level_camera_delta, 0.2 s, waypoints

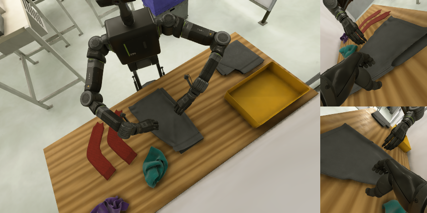R -198 926 270, 0 100 0, 86 0 51, 62, tips 15 9 124, 21 85 126, 4 85 125, -13 86 122, -28 88 109. L 21 919 399, -1 100 0, 86 0 51, 62, tips 15 -9 125, 21 -85 125, 4 -85 126, -13 -86 121, -28 -88 109. Base. Camera 1786, -12 91 40, 99 14 0

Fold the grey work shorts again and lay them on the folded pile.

R499523500499502500500t500500500i500500500m500500500r500500500 L503525502500499499501t499500501i500500500m500500500r500500500 B500500500
